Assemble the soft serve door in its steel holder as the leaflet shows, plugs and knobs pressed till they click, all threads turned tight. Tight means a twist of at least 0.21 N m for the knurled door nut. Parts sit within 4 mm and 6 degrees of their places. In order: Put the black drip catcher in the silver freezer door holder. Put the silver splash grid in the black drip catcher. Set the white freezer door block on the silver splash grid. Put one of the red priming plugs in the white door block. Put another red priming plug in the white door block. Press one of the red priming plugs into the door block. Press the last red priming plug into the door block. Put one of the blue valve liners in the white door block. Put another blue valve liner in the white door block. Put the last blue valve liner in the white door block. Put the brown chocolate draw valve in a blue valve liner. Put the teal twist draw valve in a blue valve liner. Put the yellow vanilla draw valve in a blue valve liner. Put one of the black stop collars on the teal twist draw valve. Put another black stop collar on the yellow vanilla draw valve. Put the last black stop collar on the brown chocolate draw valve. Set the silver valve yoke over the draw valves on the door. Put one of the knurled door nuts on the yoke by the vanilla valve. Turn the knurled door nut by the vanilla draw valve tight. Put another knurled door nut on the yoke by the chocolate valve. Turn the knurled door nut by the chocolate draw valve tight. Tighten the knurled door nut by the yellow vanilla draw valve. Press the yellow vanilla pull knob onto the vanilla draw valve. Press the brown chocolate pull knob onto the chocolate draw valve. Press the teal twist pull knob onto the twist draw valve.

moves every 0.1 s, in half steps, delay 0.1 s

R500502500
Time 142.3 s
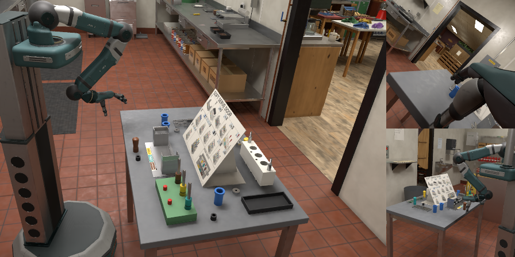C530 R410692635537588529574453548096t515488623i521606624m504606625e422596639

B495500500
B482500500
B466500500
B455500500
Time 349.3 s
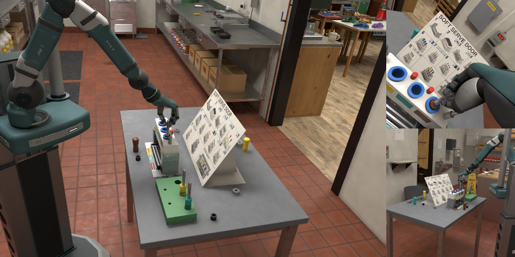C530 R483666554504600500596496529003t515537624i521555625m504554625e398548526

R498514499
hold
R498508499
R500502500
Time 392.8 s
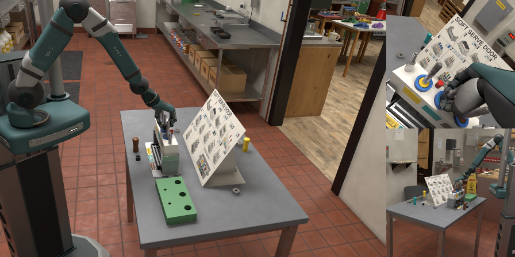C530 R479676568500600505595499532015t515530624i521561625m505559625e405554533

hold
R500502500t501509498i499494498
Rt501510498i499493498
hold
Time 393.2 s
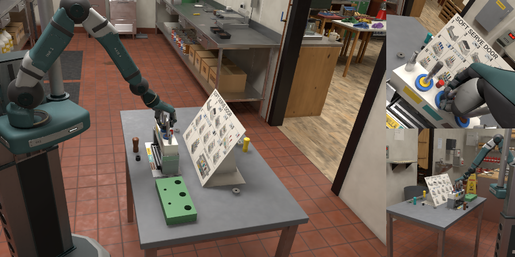C530 R479677568500600505595499532015t515530624i521561625m505559625e405554533

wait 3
Rt501509498
Rt500504499i500497499m500499500
Rt500499500i500501500m500501500
Rt500498500i500503500m500503500
Rt500496500i500504500m500505500
Rt500489500i500512500m500513500
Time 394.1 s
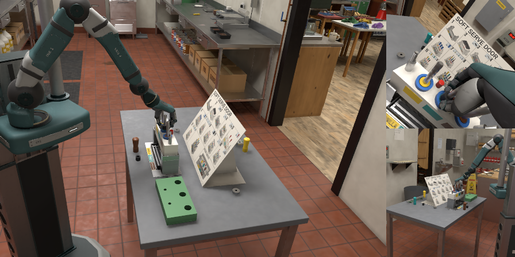C530 R479677568499600505595499532019t515529624i521563625m504562626e405554533

Rt500492500i500510500
Ri500506500
Rm500502500
hold
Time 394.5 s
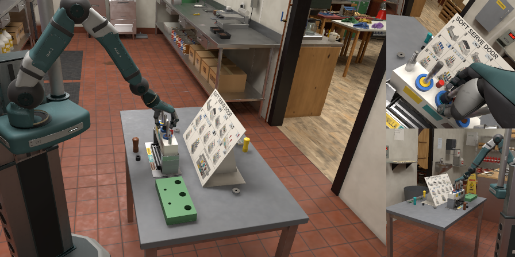C530 R479677568499600505595499532038t515520624i521573625m504574626e405554533

hold
R498490499
R498472499
R498440499
R498406499
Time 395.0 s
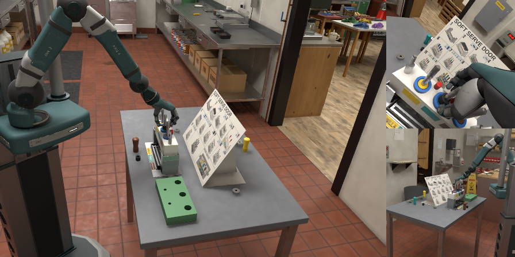C530 R479673568499600505595499532039t515520624i521573625m504573626e403553532

R477404493500498500500
R445430487497494501500i500501500m500501500
R419484482496492500500t500499500
R410544478496490500500
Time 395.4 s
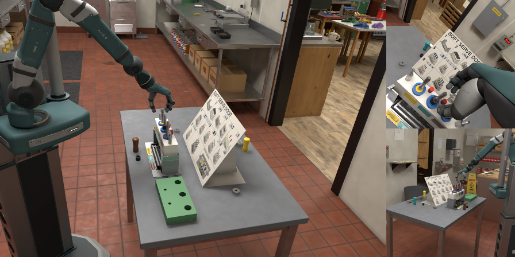C530 R471656566500600504594499534039t515520624i521574625m504574626e388545526

R414586479496490500500
R425606482496492500500
R443616487497494501500
R461622491498496499500
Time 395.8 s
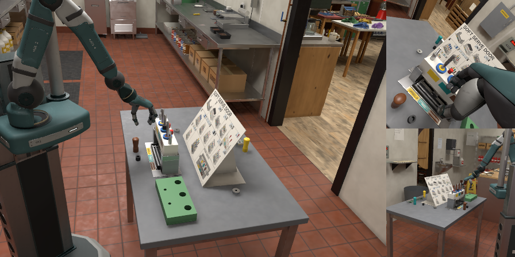C530 R454674561500600501592500540040t515519624i521574625m504574626e387544527

R478616496
R490604498500498500500
R496578500
R498552499500500500500
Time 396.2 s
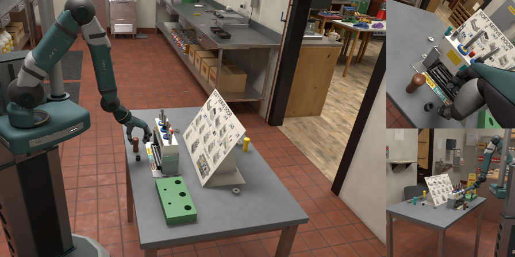C530 R450697560500600500591500542040t515519624i521574625m504574626e407556536

R500528500
hold
hold
R498504499
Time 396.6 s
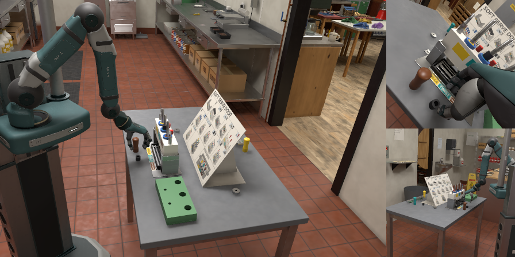C530 R450701560500600500591500542040t515519624i521574625m504574626e414562539

R499520497
R501538498t500501500i500499500m500499500
R500550500t500505499i500497499m500498499
R500554500t500503500i500497500m500497500
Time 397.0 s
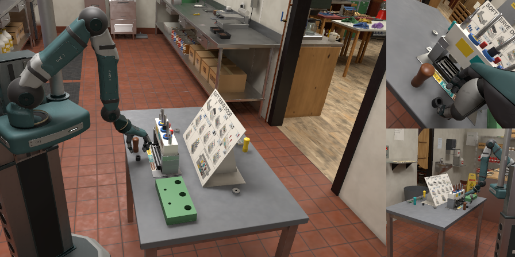C530 R450707560500600500591500542039t515520624i521574625m504574626e417565541

R500544500t500503500i500498500m500498500
R500532500t500498500i500501500m499500500
R500516500t500503500i500498500m500499500
Rt500500501i501500500
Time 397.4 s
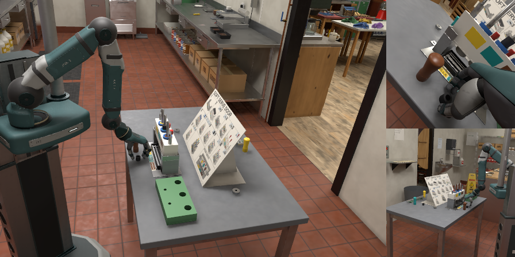C530 R450715560500600500591500542035t515522624i521572625m504572625e423574544

Ri500500501
Rt500504500i500496500m500495500
Rt500506500i500495500m500495500
Rt500506500i500494500m500495500
Rt500505500i500495500m500495500
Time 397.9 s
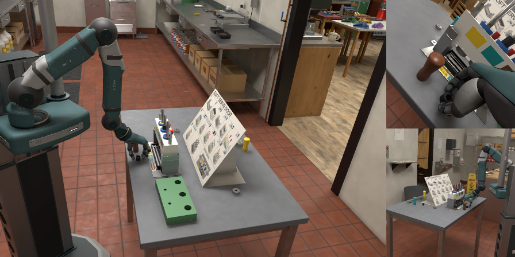C530 R450715560500600500591500542027t515526625i521568625m504567625e424574544

Rt500505500i500494500m500495500
Rt500506500i500494500m500495500
Rt500501500i500496500m500495500
Rt500504499i500497499m500499499
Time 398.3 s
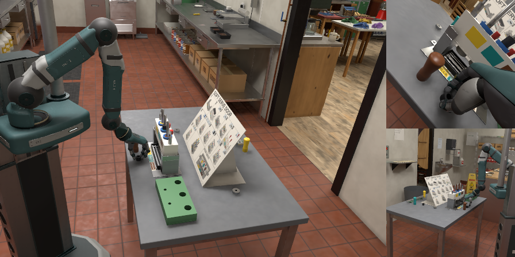C530 R450715560500600500591500542017t515531625i521562626m504562626e424574544

Rt501509497i500496498m500499498
Rt501513496i499494498m500498499
Ri499493498m500497499
Rm500496499
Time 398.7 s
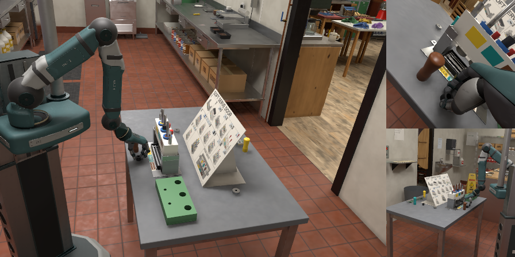C530 R450715560500600500591500542015t515532624i521562626m504562625e424574544

Ri500491497m500495498
hold
hold
R500482500
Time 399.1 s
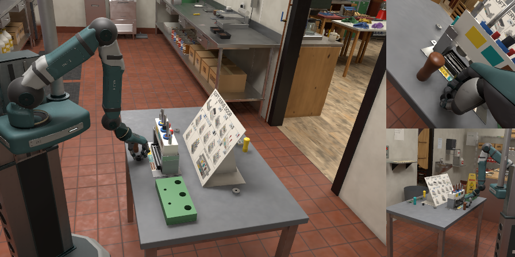C530 R450715560500600500591500542014t515532624i522561626m504562625e424574544

R500456500
R498418499
R500386500
R504370501
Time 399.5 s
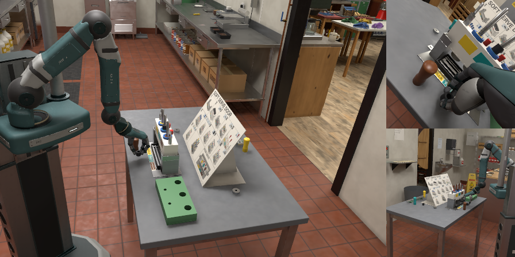C530 R450705560500600500591500542014t515532624i522561625m504561625e417566541

R510368508
R529374524499496502500
R548384542500494500500
R568400558500494500500
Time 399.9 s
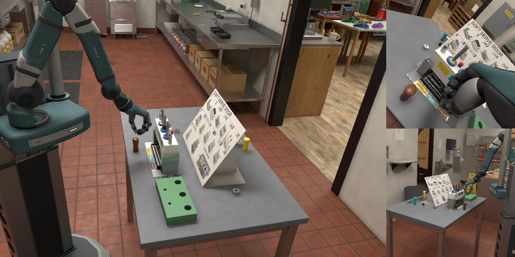C530 R453678562500600500590499543014t515532624i522561625m504561625e393547530

R579418567500494500500
R579436567500494500500
R569454561500494500500
R547476544
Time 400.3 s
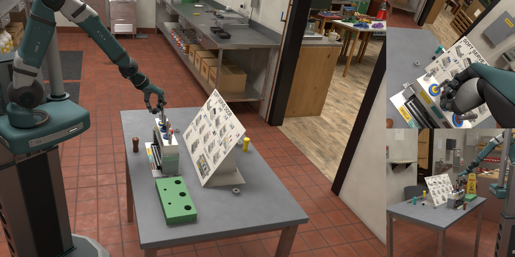C530 R468659575500600500588500547014t515532624i522561625m504561625e389545530

R529494526
R513502511
hold
hold
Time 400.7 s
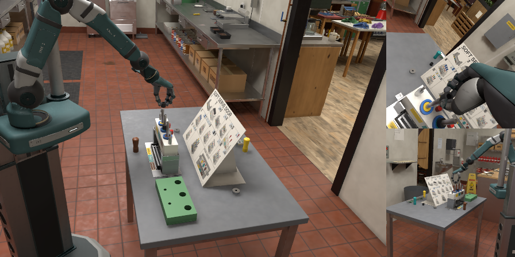C530 R475656582500600500588500548014t515532624i522561625m504561625e392547532

hold
hold
R498504499501500498500
R496506500503502499500
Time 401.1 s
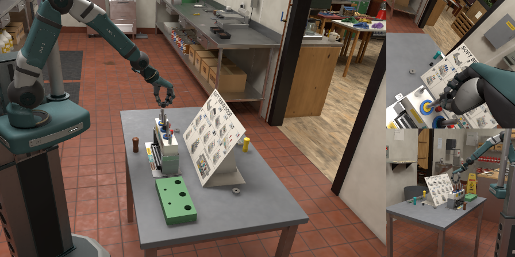C530 R475656582500600500588500548014t515532624i522561625m504561625e392547532

R496508500
R496508500502502501500
R496510499
R498512499
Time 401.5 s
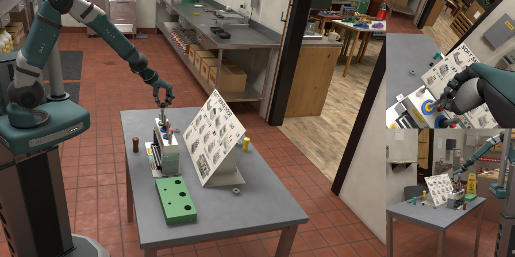C530 R474657582501600502588499547014t515532624i522561625m504561625e392547532

R500514500
R500514500
R500514500
R498514499
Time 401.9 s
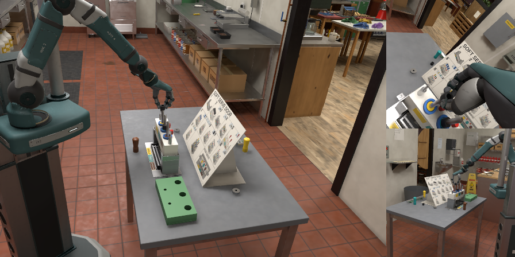C530 R474660582500600502588499547014t515532624i522561625m504561625e394548533

R498514499
R500514500
R500514500
R500512500
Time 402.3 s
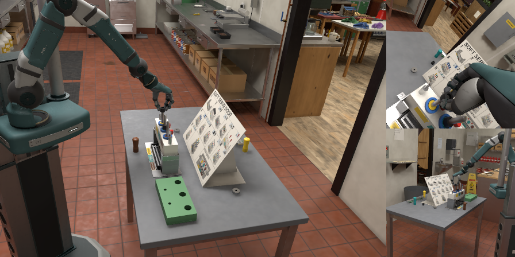C530 R474662582501600502588499547014t515532624i522561625m504561625e395549534

R500512500
R500514500
R500514500
R500514500
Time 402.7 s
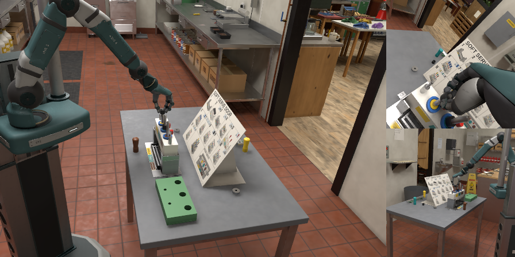C530 R474665582501600502588499547014t515532624i522561625m504561625e397550535

R498512499
R498512499
R500512500
R500514500
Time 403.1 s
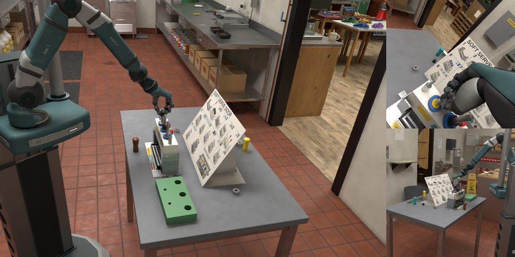C530 R474667582501600502588499547014t515532624i522561625m504561625e398551536

R500514500
R498514499
R500514500
R500514500
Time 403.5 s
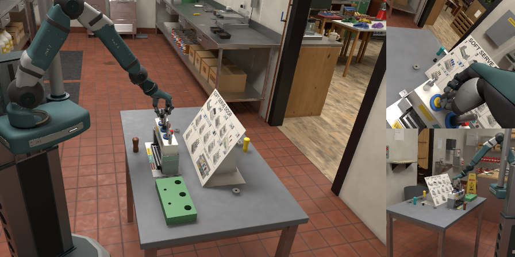C530 R474670582500600502588499547014t515532624i522561625m504561625e399552536

R500512500
R498512499
R499514497
R501514498
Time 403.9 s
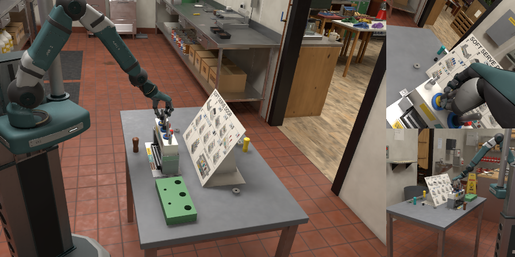C530 R474672582501600502588499547014t515532624i522561625m504561625e401553537

R500514500
R500514500
R498514499
R498512499
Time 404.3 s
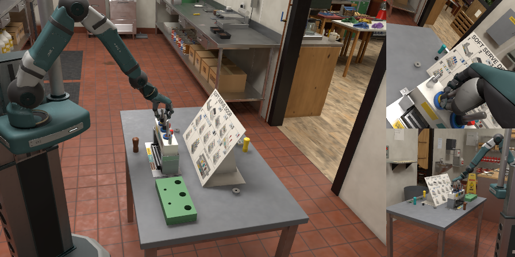C530 R474675582501600502588499547014t515532624i522561625m504561625e403554538

R500512500
R500514500
hold
hold
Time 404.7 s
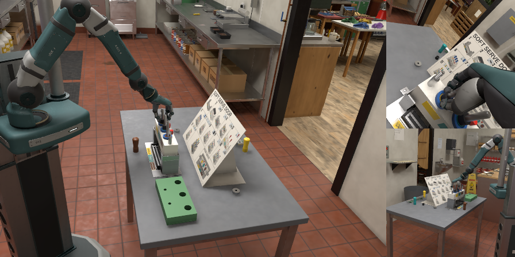C530 R474677582501600502588498547014t515532624i522561625m504561625e404555539

R500502500
hold
hold
hold
R500502500
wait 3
Ri499493498
Rt501505499i499497499m500498500
Rt500499500i500501500m500501500
Rt500498500i500502500m500502500
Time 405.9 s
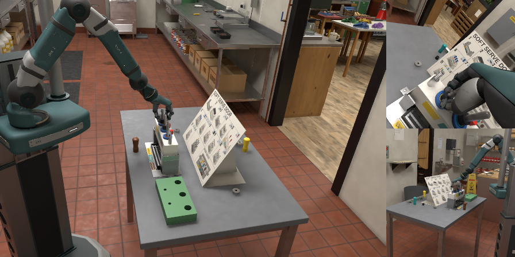C530 R474676582501600502588499547016t515531625i521562625m504562625e404555539

Rt500496500i501504500m500504500
Rt500489500i500512500m500512500
Ri500510500m500510500
Rt500494500
hold
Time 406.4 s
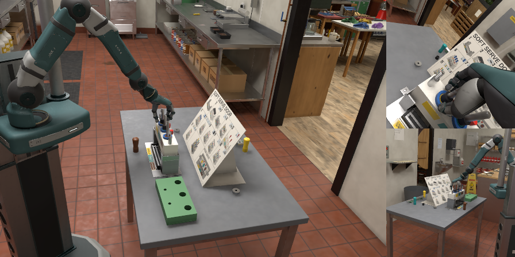C530 R474677582501600502588499547035t515522625i522572626m504572625e404555539

Ri499500500
hold
R498494499
R498480499
R500452494
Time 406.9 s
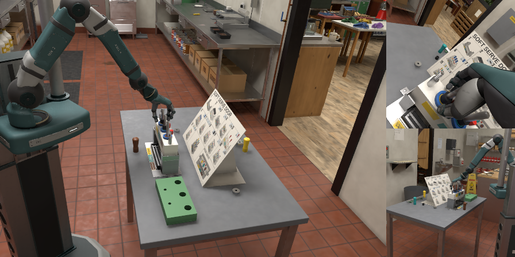C530 R474675582501600502588499547038t515520625i521573625m504573625e403554538

R502422484500502500500t500499500i500501500
R506416457500508500500m500501500
R510430424500516500500
R514458398500522500500
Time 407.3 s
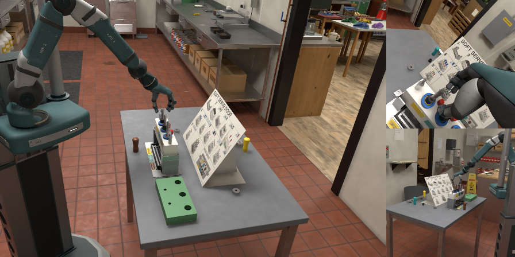C530 R475660576501600502590498543039t515520625i521574625m504574625e395548532

R513484383500526500500
R509500377499526502500
R503502375499526502500
R500502384500524500500
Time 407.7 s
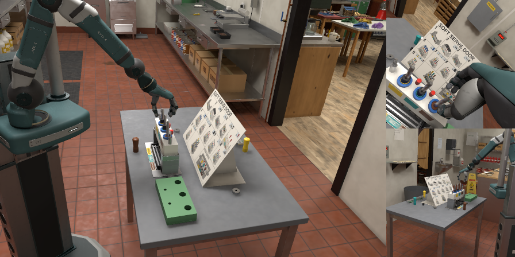C530 R477656553501600502597499526040t515520625i521574625m504574625e389545524

R496504400498522499500
R497504424498516499500
R499504448498510499500
R499504470499506502500
